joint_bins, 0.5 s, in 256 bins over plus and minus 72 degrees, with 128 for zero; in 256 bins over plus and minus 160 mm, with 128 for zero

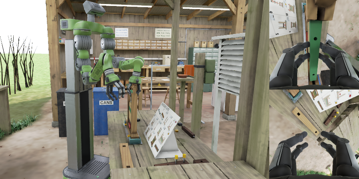R joints 35 -3 47 83 142 129 112, 511 -453 1078, 39 -10 -91, 90 -15 40, 36, tips 19 -26 146, 18 27 147, -18 27 147, -18 -27 147. L joints -35 15 63 22 138 134 -162, 472 -115 1030, -16 -5 -99, -84 -52 16, 18, tips 18 16 146, 18 -17 146, -18 -18 146, -18 16 146. Torso joints 839. Base. Camera 1106 -1625 1364, -37 91 -18, 92 38 1

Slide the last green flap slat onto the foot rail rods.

128 128 128 128 128 128 128 73 128 128 128 128 128 128 128 128 128 128 128 128 128 126 128 130 129 126 130 6 128 129 129 128 127 129 128 127 129 128 129 130 128 128 128 128
